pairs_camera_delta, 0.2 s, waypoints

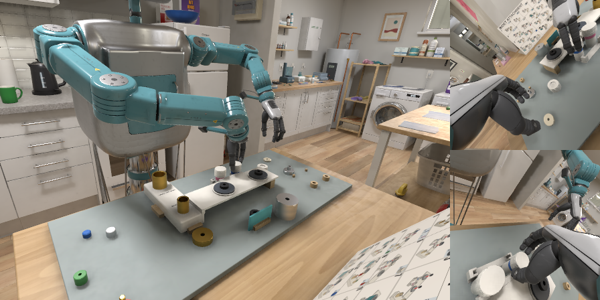R 35 43 800, -4 91 42, 34 -38 86, 41, tips 15 19 124, 24 75 125, 7 74 125. L 177 -55 962, -4 93 37, -51 -34 79, 52, tips 15 -13 124, 24 -80 125, 6 -80 126. Base. Camera 436, 5 -92 -39

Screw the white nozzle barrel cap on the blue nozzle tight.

R: position x=+0 y=+1 z=-1 thumb thumb_x=-1 thumb_y=+0 thumb_z=+0 index index_x=+0 index_y=-1 index_z=+0 middle middle_x=+0 middle_y=+0 middle_z=+0 | L: position x=+0 y=+0 z=+0 grip=+1 thumb thumb_x=+0 thumb_y=+0 thumb_z=+0 index index_x=+0 index_y=+0 index_z=+0 middle middle_x=+0 middle_y=+0 middle_z=+0 | base forward=+0 left=+0 turn_left=+0.0
